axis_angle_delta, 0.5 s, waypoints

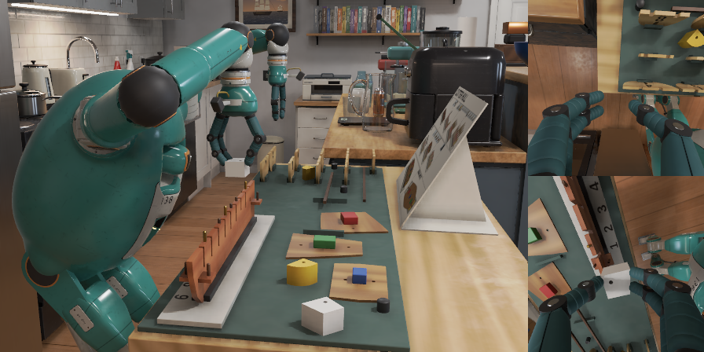R 356 -203 150, 1 0 -100, -97 24 -1, 34, tips 0 -26 145, 12 26 147, -12 26 147. L 342 406 164, 0 -1 -100, 2 -100 1, 34, tips 0 26 145, 12 -25 147, -12 -25 147. Base. Camera 618 -1336 384, -17 96 -23, 98 18 0

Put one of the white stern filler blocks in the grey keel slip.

right position: -0.2 -1.0 -1.0; rotation: -0.12 0.10 0.99 3.1; gripper: 2.0; thumb: 0.0 0.8 -0.2; index: 0.0 -0.6 -0.1; middle: 0.0 -0.6 -0.1
left position: 0.0 0.0 0.0; gripper: 3.4; thumb: 0.0 0.0 0.1; index: 0.0 0.0 0.0; middle: 0.0 0.0 0.0
base: 0.0 0.0 0.0
